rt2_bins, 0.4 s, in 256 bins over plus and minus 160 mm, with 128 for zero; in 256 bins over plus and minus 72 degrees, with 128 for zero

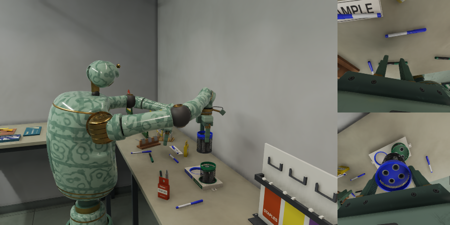R 580 -146 1091, -1 0 -100, -20 -98 0, 79. L 503 225 943, -23 -8 -97, -33 -93 15, 31. Base. Camera -71 -1351 1540, 34 91 -23, 94 -35 1

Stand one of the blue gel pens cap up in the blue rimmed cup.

0 128 128 128 128 128 128 81 93 177 119 141 144 140 184 128 128 128
